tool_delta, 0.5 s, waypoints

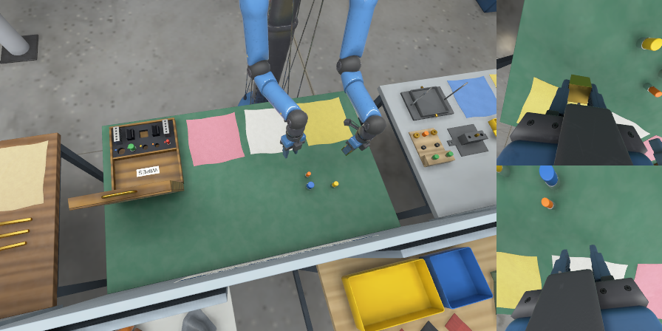R 265 1055 448, 9 98 -19, -90 0 -44, 40. L 549 1065 480, 0 100 0, -84 0 -54, 38. Base. Camera 1166, 7 94 34, 100 -7 0

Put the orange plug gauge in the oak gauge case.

R603445538501500496500 L454370493500500538490 B500500500
